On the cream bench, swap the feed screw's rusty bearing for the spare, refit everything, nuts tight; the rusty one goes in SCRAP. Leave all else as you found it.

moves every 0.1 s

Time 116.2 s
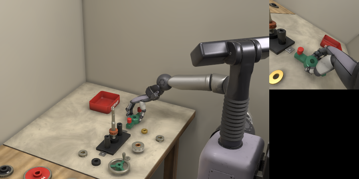C529 R502750632483592465411500545037t512515605i518565605m503565605r489558603e596696605

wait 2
R500499499t503526493i499482496m501490498
Rt501509498i500494499m500497499
Rt500499500i500501500m500501500r500501500
Rt500498500i500502500m500502500r500503500
Rt500497500i500503500m500503500r500504500
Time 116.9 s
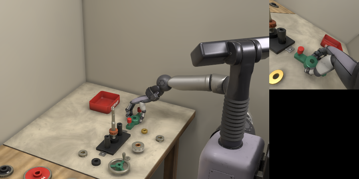C529 R502750632483592465411500545042t512512605i518567606m503567605r489559602e596696605

Rt500497500i500504500m500504500r500505500
Rt500489500i500511500m500511500r500514500
Rt500491500i500508500m500507500r500514500
Rt500494500i500504500
hold
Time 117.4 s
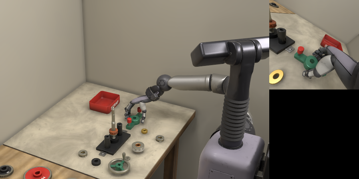C529 R502750632483592465411500545060t512503605i518576606m503575605r489575602e596696605

R500498499t501501500
R500488498
R500474498
R499458496
R497446494
